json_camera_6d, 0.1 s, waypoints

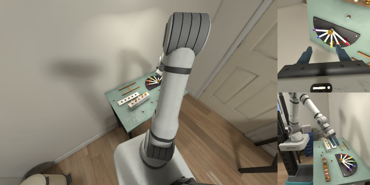R 191 -172 837, 10 11 99, -57 82 -3, 70. Camera 706, 0 -65 -76
{"arm": {"position": [0.191, -0.172, 0.837], "rotation": [0.813, 0.563, -0.148, -0.573, 0.819, -0.035], "gripper": 0.070}}

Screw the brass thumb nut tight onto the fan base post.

{"done": true}
